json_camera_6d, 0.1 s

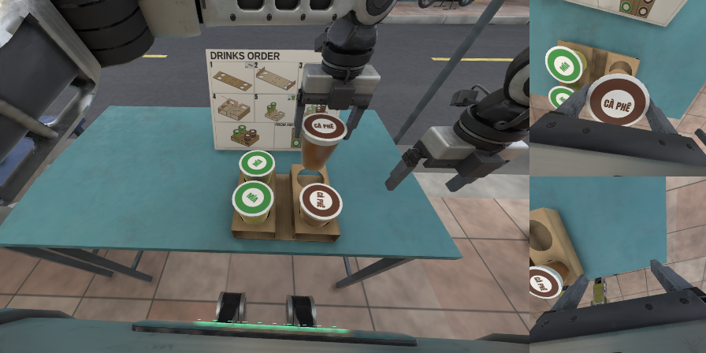R 311 15 361, 2 61 79, 100 2 -3, 110. L 119 -93 382, 0 62 79, 100 4 -3, 91. Base. Head 2 52. Camera 460, 0 -62 -79
{"right": {"position": [0.311, 0.015, 0.361], "rotation": [0.035, -0.790, 0.612, 0.999, 0.018, -0.034], "gripper": 0.110}, "left": {"position": [0.119, -0.093, 0.382], "rotation": [0.048, -0.785, 0.618, 0.999, 0.040, -0.027], "gripper": 0.091}, "base": [0.000, 0.000, 0.000], "head": [0.041, 0.908]}

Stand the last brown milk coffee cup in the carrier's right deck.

{"right": {"position": [0.311, 0.014, 0.361], "rotation": [0.035, -0.790, 0.612, 0.999, 0.018, -0.033], "gripper": 0.110}, "left": {"position": [0.127, -0.072, 0.412], "rotation": [0.047, -0.788, 0.614, 0.999, 0.039, -0.027], "gripper": 0.081}, "base": [0.000, 0.000, 0.000], "head": [0.041, 0.907]}
